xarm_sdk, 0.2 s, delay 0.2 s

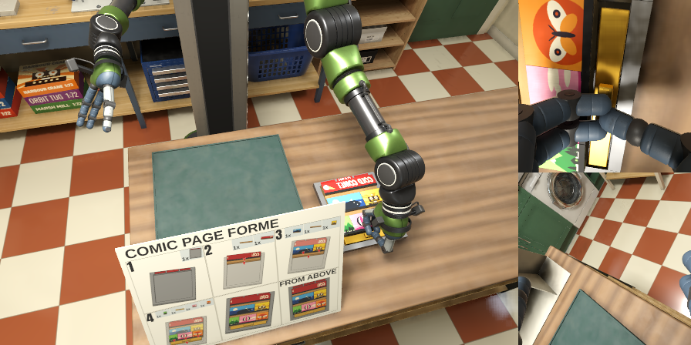R 472 -212 217, 81 -18 -56, -51 -69 -51, 126, tips 0 -75 146, 12 74 147, -12 74 147. L 641 482 27, -10 -2 -99, 96 27 -11, 0, tips 0 5 128, 12 -4 130, -12 -5 130. Base. Camera 981 164 794, -56 2 -83, -3 100 4
right.set_servo_cartesian([472.0, -211.8, 216.9, -137.5, -40.7, -66.9])
right.set_gripper_position(850)
right.move_thumb(0.0, -74.9, 145.6)
right.move_index(11.5, 73.6, 146.7)
right.move_middle(-11.5, 73.6, 146.7)
left.set_servo_cartesian([641.1, 481.9, 27.2, -173.9, -0.3, 105.4])
left.set_gripper_position(0)
left.move_thumb(0.0, 4.9, 128.1)
left.move_index(11.5, -3.9, 129.8)
left.move_middle(-11.5, -4.5, 129.7)
base.move(0.0, 0.0, 0.0)

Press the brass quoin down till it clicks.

right.set_servo_cartesian([471.6, -212.4, 216.9, -137.5, -40.7, -66.9])
left.set_servo_cartesian([640.3, 482.0, 14.0, -173.9, -0.3, 105.4])
left.move_thumb(0.0, 1.9, 127.3)
left.move_index(11.5, -1.7, 129.4)
left.move_middle(-11.5, -2.3, 129.2)
base.move(0.0, -0.2, 0.0)
